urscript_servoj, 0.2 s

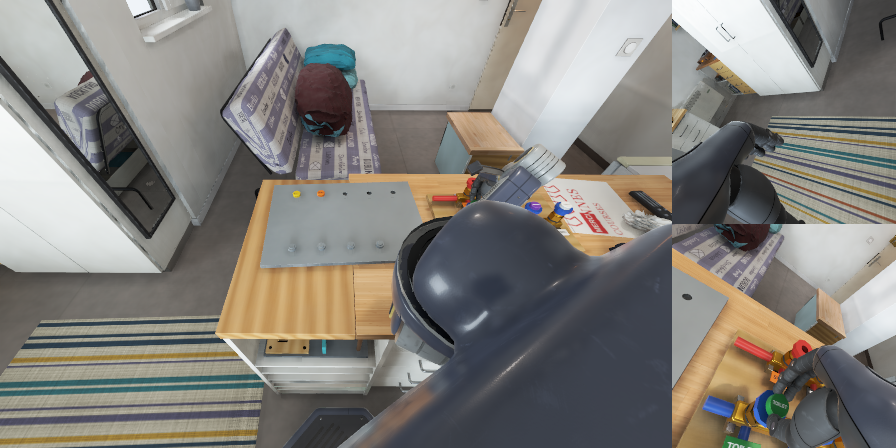R joints 71 45 24 77 5 -89 -37, 185 -735 1036, 0 0 -100, 57 -82 0, 21, tips 15 28 124, 23 64 125, 6 64 125, -10 42 56, -22 42 51. L joints 89 54 -77 120 50 -82 18, 422 329 1065, 0 0 -100, -100 0 0, 96, tips 15 12 123, 21 -106 124, 4 -106 125, -13 -107 122, -28 -104 102. Torso joints 690. Base. Head -45 48. Camera 88 -56 1549, 47 -47 -74, -71 -71 0
servoj([1.2475, 0.7881, 0.4254, 1.3451, 0.0880, -1.5578, -0.6467]) # right
rq_move(199) # right
set_thumb([0.015, 0.028, 0.124]) # right
set_index([0.023, 0.064, 0.125]) # right
set_middle([0.006, 0.064, 0.125]) # right
set_ring([-0.010, 0.042, 0.056]) # right
set_little([-0.022, 0.042, 0.051]) # right
servoj([1.5535, 0.9403, -1.3449, 2.0892, 0.8733, -1.4233, 0.3088]) # left
rq_move(0) # left
set_thumb([0.015, 0.012, 0.123]) # left
set_index([0.021, -0.106, 0.124]) # left
set_middle([0.004, -0.106, 0.125]) # left
set_ring([-0.013, -0.107, 0.122]) # left
set_little([-0.028, -0.104, 0.102]) # left
set_torso([0.690])
set_base([0.000, 0.000, 0.0000])
set_head([-0.7839, 0.8369])

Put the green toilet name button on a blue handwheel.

servoj([1.2454, 0.7781, 0.4273, 1.3420, 0.0906, -1.5454, -0.6488]) # right
rq_move(239) # right
set_thumb([0.016, 0.040, 0.121]) # right
set_index([0.023, 0.058, 0.123]) # right
set_middle([0.006, 0.059, 0.123]) # right
set_little([-0.021, 0.041, 0.051]) # right
set_base([0.000, 0.000, 0.0002])
